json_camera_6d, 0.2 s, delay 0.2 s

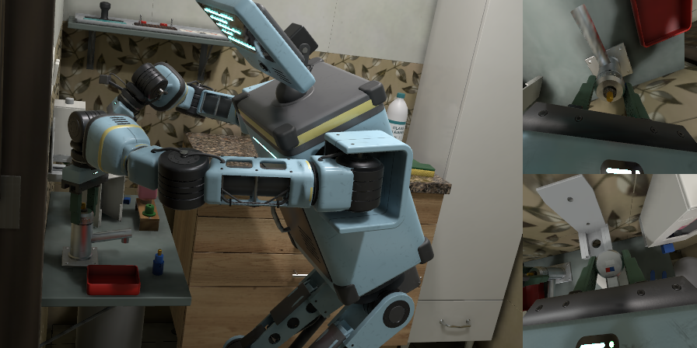R -432 -91 1621, -70 71 6, -26 -33 91, 41. L -405 93 1428, -15 94 30, -35 23 -91, 46. Base. Camera 1441, 14 -94 -30
{"right": {"position": [-0.432, -0.091, 1.621], "rotation": [-0.664, -0.624, -0.412, -0.258, -0.326, 0.909], "gripper": 0.041}, "left": {"position": [-0.405, 0.093, 1.428], "rotation": [0.924, 0.236, -0.300, -0.353, 0.229, -0.907], "gripper": 0.046}, "base": [0.000, 0.000, 0.000]}

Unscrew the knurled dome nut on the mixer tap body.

{"right": {"position": [-0.432, -0.091, 1.621], "rotation": [-0.664, -0.624, -0.412, -0.258, -0.326, 0.909], "gripper": 0.031}, "left": {"position": [-0.405, 0.092, 1.428], "rotation": [0.957, 0.210, -0.199, -0.250, 0.253, -0.935], "gripper": 0.037}, "base": [0.000, 0.000, 0.000]}
